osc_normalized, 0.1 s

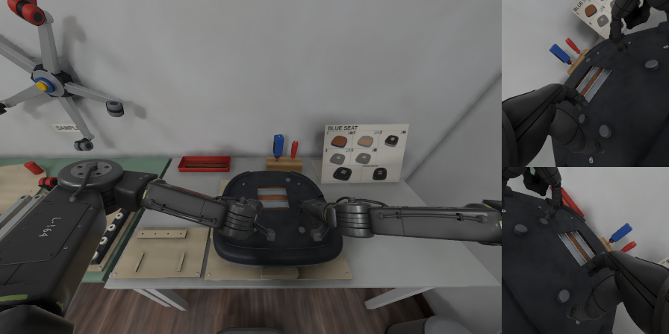R 426 -183 944, 3 1 -100, 95 31 3, 59, tips 13 5 104, 20 76 106, 5 77 105, -9 34 56, -18 32 50. L 428 -15 944, 4 -1 -100, -95 31 -4, 61, tips 13 -3 105, 20 -75 105, 6 -78 105, -9 -34 56, -18 -33 50. Base. Head 0 42. Camera 138 -1 1445, 74 0 -67, 0 -100 0

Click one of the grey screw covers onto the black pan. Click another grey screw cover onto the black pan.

[0.000, 0.000, 0.000, 0.000, 0.000, 0.000, -0.13, 0.000, 0.010, 0.000, 0.000, -0.031, 0.001, 0.000, -0.024, 0.000, 0.000, 0.000, 0.000, 0.000, 0.000, 0.000, -0.001, -0.002, -0.003, 0.000, 0.000, 0.000, -0.05, -0.003, -0.010, 0.001, 0.000, 0.000, 0.000, 0.000, 0.024, 0.000, 0.000, 0.000, 0.000, 0.000, 0.000, 0.000, 0.000, 0.000, 0.000, 0.000, 0.000]
